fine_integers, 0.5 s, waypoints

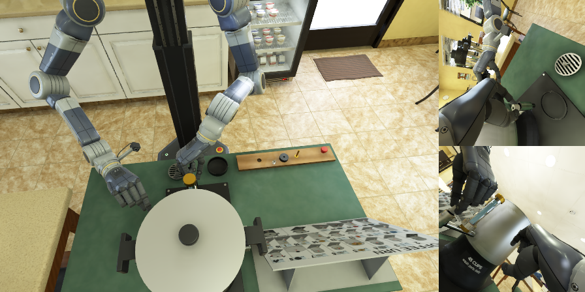R 569 -81 186, 68 41 -61, 40 49 77, 27, tips 15 18 124, 15 76 125, 6 43 74, -10 40 66, -22 39 60. L 481 55 176, 46 4 -89, -10 99 0, 3, tips 15 -34 124, 16 -59 126, 6 -44 66, -10 -42 59, -22 -40 53. Base. Camera 830 113 807, -59 4 -81, 10 100 -2
56948,-8115,18619,9550,22347,9705,2667,1507,1785,12419,1483,7561,12525,648,4343,7386,-993,3993,6591,-2163,3890,5966,48083,5491,17585,-1344,26594,306,276,1517,-3380,12433,1600,-5925,12583,648,-4386,6616,-1037,-4161,5909,-2167,-4049,5339,0,0,0

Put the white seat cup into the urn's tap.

56950,-8114,18616,9550,22350,9698,2652,1488,1738,12419,1456,7596,12519,648,4343,7322,-998,3992,6573,-2166,3965,5886,48065,5416,16998,-1343,26593,301,0,1536,-3968,12267,1670,-5288,12386,640,-4380,6596,-1059,-4189,5909,-2111,-3988,5395,-5,-1,2
